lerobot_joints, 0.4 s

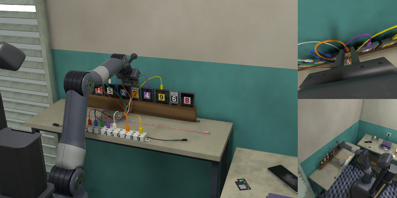R joints 2 29 57 0 49 0, 706 -20 1029, 71 -2 -70, -3 -100 -1, 22. Torso joints 305. Base. Camera -868 -686 1639, 87 32 -38, 34 -94 -2
{"j1.pos": 1.9, "j2.pos": 28.8, "j3.pos": 57.3, "j4.pos": 0.4, "j5.pos": 48.6, "j6.pos": 0.2, "grip.pos": 20, "t1.pos": 305.3, "forward.pos": 0.0, "left.pos": 0.0, "turn_left.pos": 0.0}

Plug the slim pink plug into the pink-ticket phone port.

{"j1.pos": 3.0, "j2.pos": 29.6, "j3.pos": 42.9, "j4.pos": 1.3, "j5.pos": 64.6, "j6.pos": -10.8, "grip.pos": 42, "t1.pos": 305.2, "forward.pos": 0.0, "left.pos": 0.0, "turn_left.pos": 0.0}
